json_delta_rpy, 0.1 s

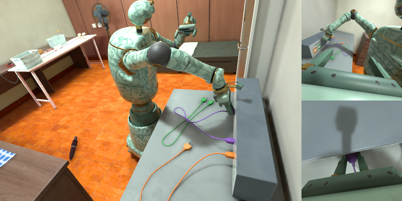R 605 -345 871, 39 -6 -92, -15 -99 0, 30. L 367 129 1120, -14 -97 -19, -99 15 0, 110. Base. Camera 456 -1057 1465, -28 77 -57, 96 21 -18

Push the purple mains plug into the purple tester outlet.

{"right": {"position": {"x": -0.7, "y": 0.2, "z": 0.1}, "rotation": {"roll": 0.2, "pitch": 0.2, "yaw": 0.0}, "grip": 0.00}}
